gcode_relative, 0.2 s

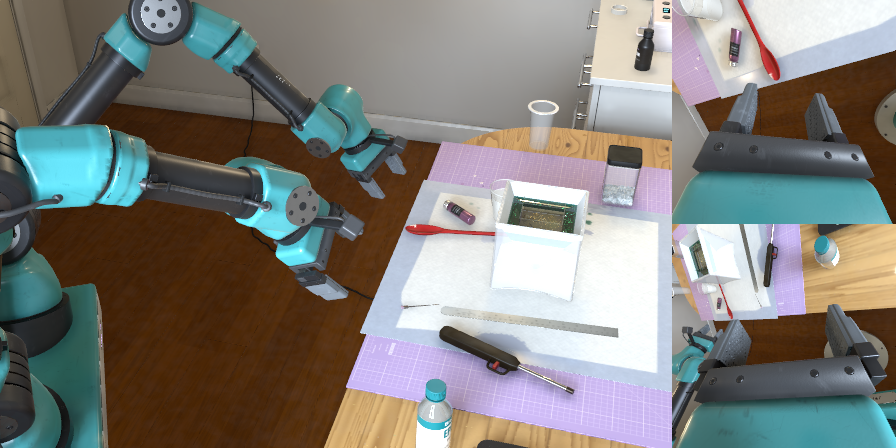R 542 -206 368, 62 6 -78, -44 -80 -41, 94. L 757 274 174, 49 -11 -86, -78 -48 -39, 61. Camera 308 -1189 1146, 19 80 -58, 97 -24 -2

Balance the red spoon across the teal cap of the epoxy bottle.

T2 G91 G1 X32.1 Y6.0 Z-22.5 A-6.3 B3.7 C11.0 S55.5
